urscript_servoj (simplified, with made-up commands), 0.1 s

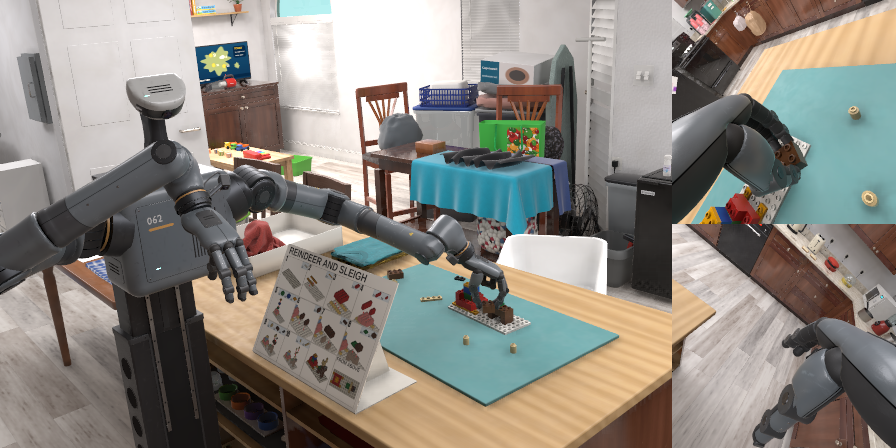R joints 75 67 -39 115 -108 97 -122, 495 -102 409, 0 0 -100, 100 0 0, 96, tips 17 -13 122, 29 106 123, 6 107 125, -18 107 121. L joints -17 66 6 95 35 -59 59, 453 654 98, 0 0 -100, -64 -77 0, 26, tips 17 -25 123, 25 -67 125, 6 -67 125, -13 -42 57. Torso joints 756. Base. Camera 1529 -655 862, -75 58 -30, 63 77 -8
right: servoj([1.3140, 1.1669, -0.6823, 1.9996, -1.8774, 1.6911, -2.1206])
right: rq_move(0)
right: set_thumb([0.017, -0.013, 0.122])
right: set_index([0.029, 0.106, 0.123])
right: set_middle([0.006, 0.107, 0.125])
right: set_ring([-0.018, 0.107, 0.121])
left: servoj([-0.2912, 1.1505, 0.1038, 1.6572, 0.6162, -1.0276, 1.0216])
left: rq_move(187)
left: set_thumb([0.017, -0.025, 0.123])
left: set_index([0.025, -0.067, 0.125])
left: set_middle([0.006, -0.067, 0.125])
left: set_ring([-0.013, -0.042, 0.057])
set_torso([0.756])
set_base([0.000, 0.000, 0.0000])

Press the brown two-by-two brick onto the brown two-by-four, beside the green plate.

left: servoj([-0.2186, 1.1363, 0.0804, 1.5854, 0.5706, -1.1075, 1.1260])
left: rq_move(227)
left: set_thumb([0.020, -0.052, 0.114])
left: set_index([0.024, -0.052, 0.121])
left: set_middle([0.006, -0.054, 0.119])
left: set_ring([-0.013, -0.041, 0.057])
set_base([0.000, 0.000, 0.0001])
